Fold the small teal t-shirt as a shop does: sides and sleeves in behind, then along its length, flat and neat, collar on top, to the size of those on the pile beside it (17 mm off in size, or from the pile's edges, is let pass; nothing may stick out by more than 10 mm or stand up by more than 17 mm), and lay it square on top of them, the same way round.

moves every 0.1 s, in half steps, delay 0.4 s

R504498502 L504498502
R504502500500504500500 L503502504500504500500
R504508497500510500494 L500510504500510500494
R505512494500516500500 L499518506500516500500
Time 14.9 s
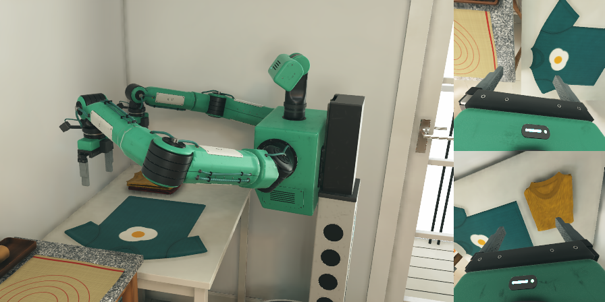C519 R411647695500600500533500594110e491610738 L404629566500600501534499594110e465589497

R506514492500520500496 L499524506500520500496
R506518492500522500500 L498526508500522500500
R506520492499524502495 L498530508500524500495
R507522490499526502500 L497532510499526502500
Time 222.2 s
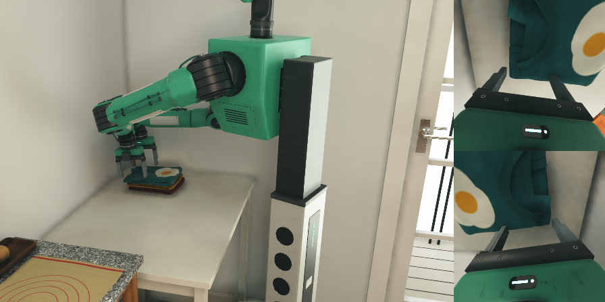C519 R411685736514599497403514519096e494617717 L405684700514599498597486482095e406596614

hold
hold
hold
hold
R504498500
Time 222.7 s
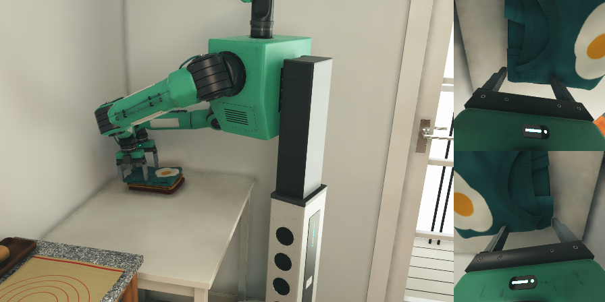C519 R412687736514599497403514519096e494617717 L405686700514599498597486481095e406596614

hold
hold
hold
L501500498
R503500499 L501502498
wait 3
R503500499 L503500499
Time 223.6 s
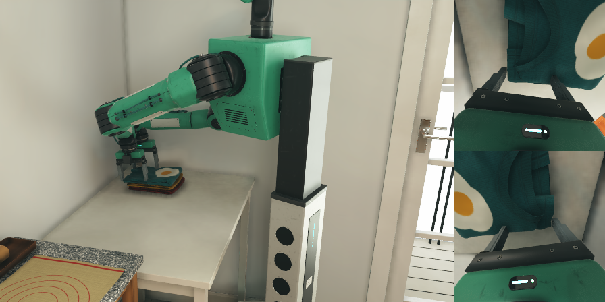C519 R412687736514599497403514519096e494617717 L405686700514599498597486482095e406596615

hold
hold
hold
R504500497 L501500498
L501502498
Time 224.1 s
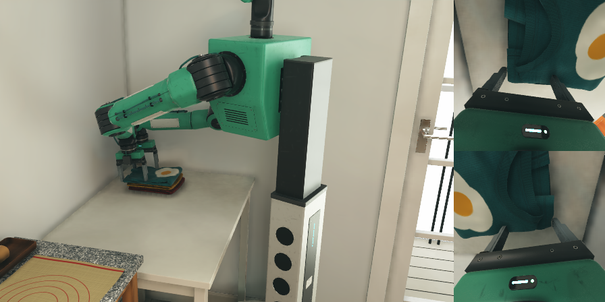C519 R412687736514599497403514519096e494617717 L405687700514599498597486482095e407596615

R503500499
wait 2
R503500499
R503502499 L503502499
hold
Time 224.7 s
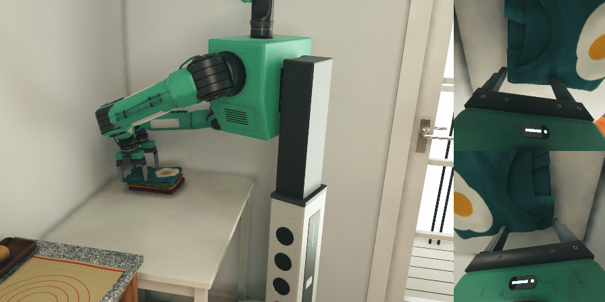C519 R412688736514599497403514519096e494617717 L405687700514599498597486481096e407597615

hold
R503500499
hold
R503500499502500501494 L501500498499500502495
hold
R500498500499500502496 L498498499500500500496
R497498501499500502500
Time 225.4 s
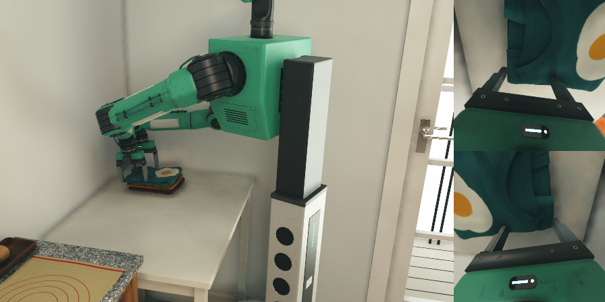C519 R412688736514599497403514519096e494617717 L405687700514599498597486481095e407597615

R496498500502500501496 L496500500499500502495
R498500499502500501500 L496498500501500503500
R498498499499500502496 L496498500501500503496
R498498499
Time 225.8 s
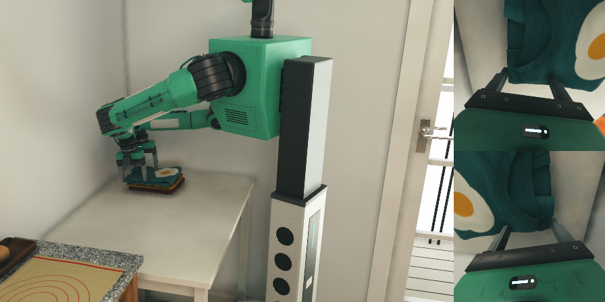C519 R412688736514599497403514519088e493617717 L405687700515599497597485481087e407597615

R496498500502500501496 L496500500500500500496
R497500501502500501500 L496500500
R497500501 L496498500
R498498499 L498498499
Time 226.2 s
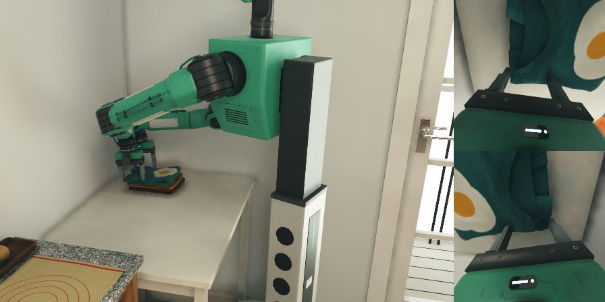C519 R411688736514599497403514518081e492616717 L404687700514599497597486481079e407597615

hold
hold
hold
hold
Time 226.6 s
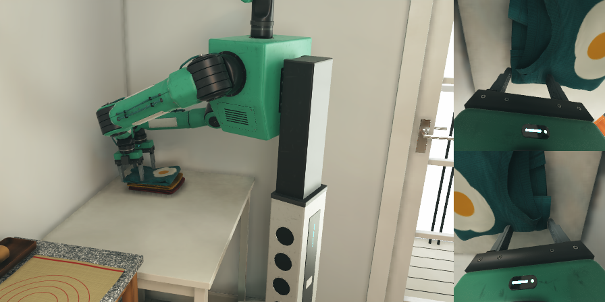C519 R410688736514599498403514518077e491615716 L403687700514599497597485481075e407597616

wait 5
R500498500499500502497 L498498499499500502497
R498498499499500502492 L497498501499500502492
R496498498 L497498501
R498498499 L498498499502500501500e499496506
R500498500 L498498499
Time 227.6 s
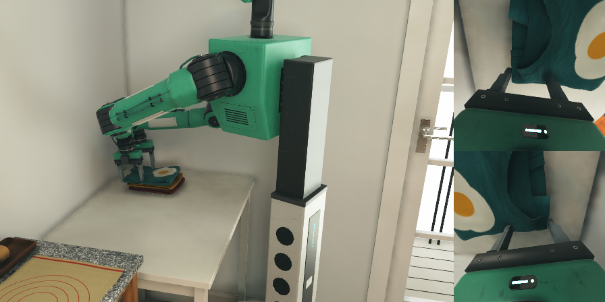C519 R410688736514599498403514518077e491615716 L403687700514599497597486481075e407597616

hold
hold
R501498498500500500503 L501500498500500500503
hold
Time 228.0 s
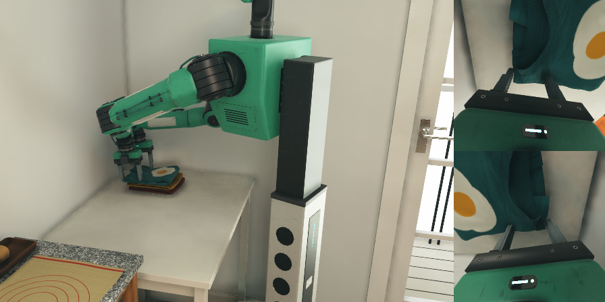C519 R409687736514599497403514518069e490614716 L402687700514599498597486481067e407596616

R503498499502500501497 L503498499500500500497
L503498499
hold
hold
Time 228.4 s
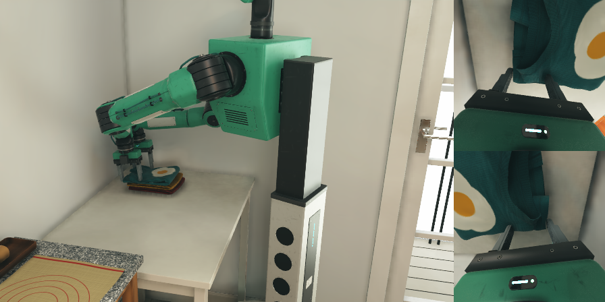C519 R409687736514599497403514518072e490614716 L402687700514599498597486481070e407596616

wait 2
L501498498500500500503
R503496499
R501494498 L501496498
R501494498 L501492498499500502497
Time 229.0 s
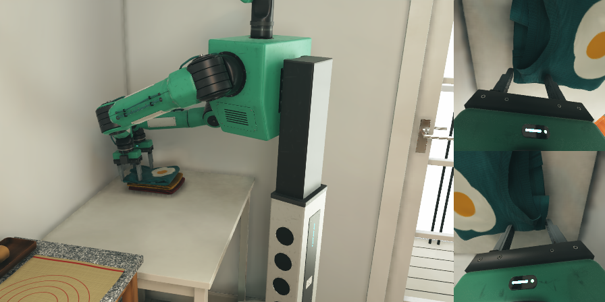C519 R409687736514599498403514518069e490614716 L402687700514599498597486481068e407596616

R501488498 L500488500
R500474500 L500474500500500500490
R500458500 L500460500
R503450499500500500503 L500450500502500501510
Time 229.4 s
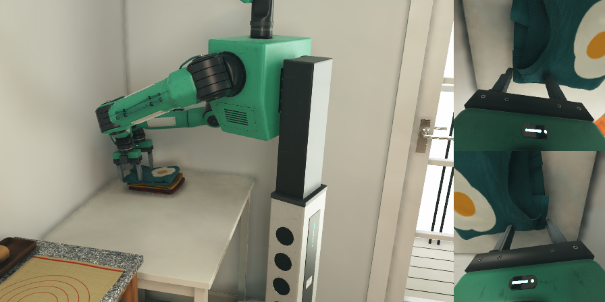C519 R409687736514599498403514518069e490614716 L402686700514599497597486481070e407595616

R507450499500500500497 L505450498502500501506
R512454499 L510456498500500500500
R513462500 L512464499
R510478498 L509478500
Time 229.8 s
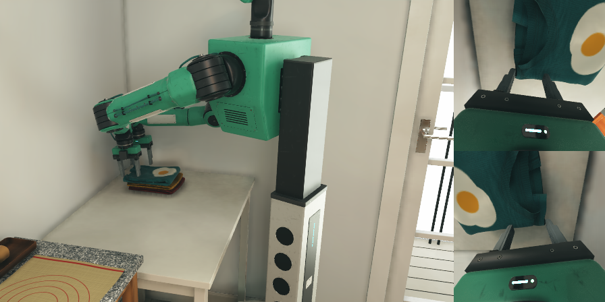C519 R408680736513599498403514518070e492614718 L401679700514599498597486481065e404592614

hold
R503498499
R503498499
hold
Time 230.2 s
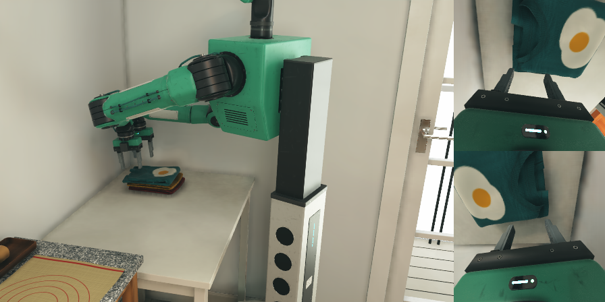C519 R410672737513599498403513519066e494616720 L403672700514599498597486481066e402589613

hold
R496500498500504500493 L496500498499496502493
R490502497499510502481 L492502498499492502482
R486506497501514503500 L487508498501486503500e502500505
R485514499501516503488 L487514498501484503487
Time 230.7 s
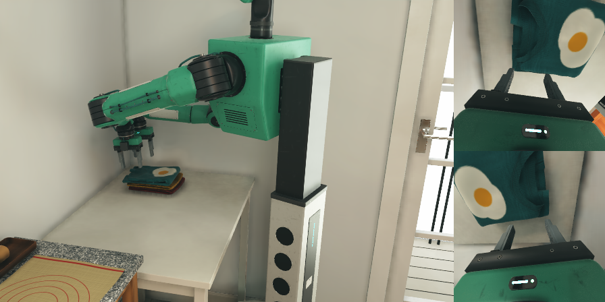C519 R410672736514599498403514518066e494616720 L403672700514599498597486481066e402589613

R487522498501518503500 L488520496501482503500
R490528497501518503492 L492528498501482503492
R496532498501516503500 L495532497501484503500
R499534497501512503500 L500534500501488503500
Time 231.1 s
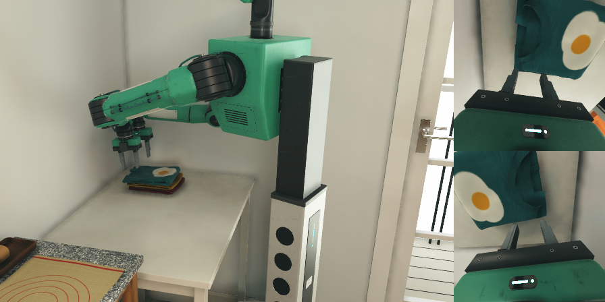C519 R408674736512599497404513526038e492614719 L401674700513599498599487489038e402589613

R504534497 L501532498
R504530497 L504530497
R504518500 L503518499
R503504499500500500497
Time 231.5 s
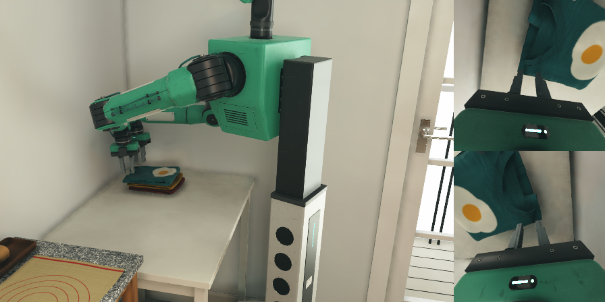C519 R405680736510599496408511537027e490613716 L399680700511599500599489500027e404593613

R503498499502500501508 L503498499499500502497
hold
L503498499500500500500
hold
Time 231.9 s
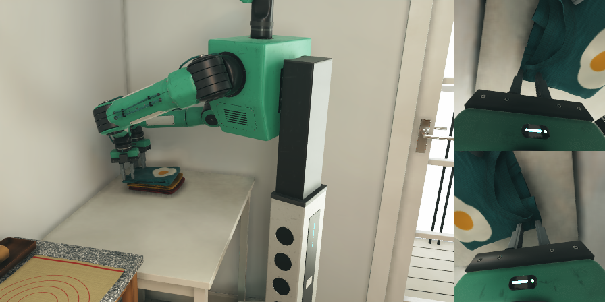C519 R405686736510599496408511538027e489613715 L399685700511599500599489502027e405595614

hold
L501500498
R504500497
L503500499500500500503
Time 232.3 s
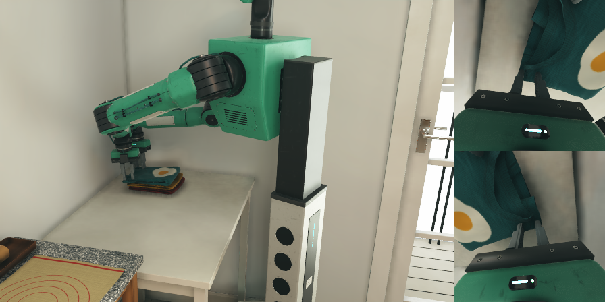C519 R405686736510599497408510539025e489613715 L399685700510599500599490502024e405595614

hold
R503498499
L501498498500500500497
hold
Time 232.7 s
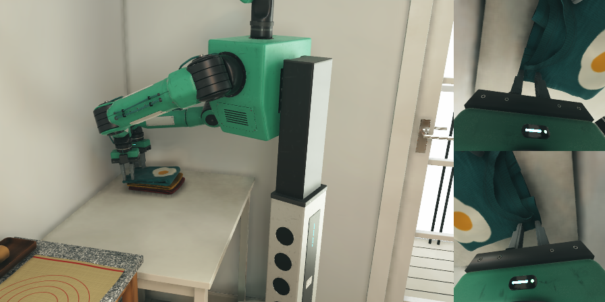C519 R405686736510599497408510539025e489614715 L399686700511599500599489502026e406595614

hold
hold
L503500499
R503500499
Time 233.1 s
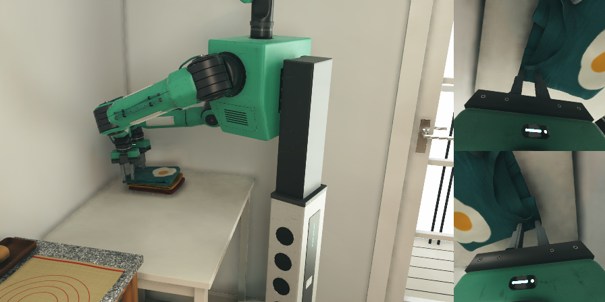C519 R405686736510599497408510539025e489613715 L399686700511599500599489502024e406595614

L503500499502500501503
hold
hold
L503498499500500500497
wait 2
